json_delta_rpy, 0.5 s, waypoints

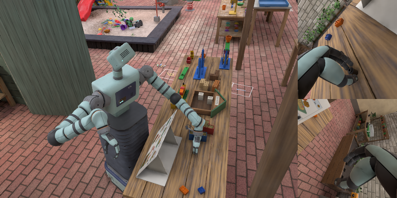R 429 -400 1081, 7 -40 -91, 98 17 0, 42, tips 13 12 104, 20 67 105, 5 67 105. L 609 122 762, 0 0 -100, -55 84 0, 21, tips 13 -22 104, 20 -56 105, 5 -56 105. Base. Camera 1104 -749 1946, -58 56 -59, 73 68 -7

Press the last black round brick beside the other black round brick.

{"right": {"position": {"x": 0.4, "y": 0.1, "z": -0.1}, "rotation": {"roll": -0.3, "pitch": -0.1, "yaw": -0.2}, "grip": 0.52, "thumb": {"thumb_x": -0.7, "thumb_y": -0.2, "thumb_z": 0.1}, "index": {"index_x": 0.1, "index_y": 0.2, "index_z": 0.0}}, "left": {"position": {"x": -0.1, "y": -0.1, "z": 0.2}, "grip": 0.10, "thumb": {"thumb_x": 0.1, "thumb_y": -4.4, "thumb_z": 0.0}, "index": {"index_x": 0.0, "index_y": 9.1, "index_z": 0.1}, "middle": {"middle_x": 0.0, "middle_y": 9.2, "middle_z": 0.1}}, "base": {"forward": -0.1, "left": 1.0, "turn_left": 0.0}}
